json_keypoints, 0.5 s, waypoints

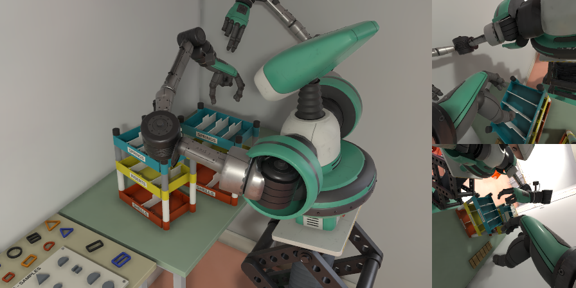R 450 -346 434, 28 17 -95, -37 93 6, 61, tips 15 9 125, 24 84 126, 7 85 126, -10 41 66, -22 39 60. L 347 -100 357, -1 0 -100, 65 76 -1, 60, tips 15 -9 125, 24 -84 125, 7 -84 125, -10 -41 66, -21 -39 60. Base. Camera -197 1023 978, 38 -75 -53, -88 -47 3
{"right": {"points": [416.4, -366.3, 547.2, 464.5, -383.5, 431.3, 434.8, -308.7, 435.9], "thumb": [15.0, 8.9, 124.6], "index": [23.6, 84.1, 125.7], "middle": [6.5, 84.9, 125.7], "ring": [-10.2, 40.6, 66.0], "little": [-21.8, 38.8, 59.7]}, "left": {"points": [347.6, -99.8, 476.5, 372.8, -69.7, 356.2, 320.6, -130.7, 356.8], "thumb": [15.2, -9.1, 124.7], "index": [23.9, -84.3, 125.2], "middle": [6.6, -84.4, 125.3], "ring": [-9.8, -40.7, 65.8], "little": [-21.3, -38.9, 59.6]}, "base": [0.0, 0.0, 0.000]}

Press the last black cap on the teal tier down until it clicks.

{"done": true}
